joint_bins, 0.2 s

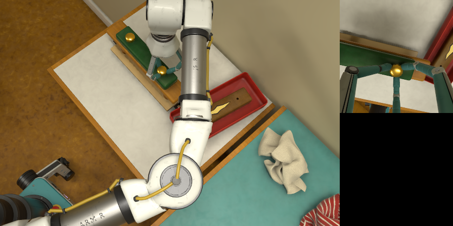R joints 98 32 -84 70 -90 97 -27, 652 -135 138, 0 1 -100, -42 -91 -1, 23, tips 0 -18 199, 16 9 198, -15 9 199. Torso joints 281. Camera 314 -411 1018, 27 18 -94, 64 -76 3

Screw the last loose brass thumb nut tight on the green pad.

129 128 126 127 129 127 217 12 128 128 128 128 128 128 128 128 128 128
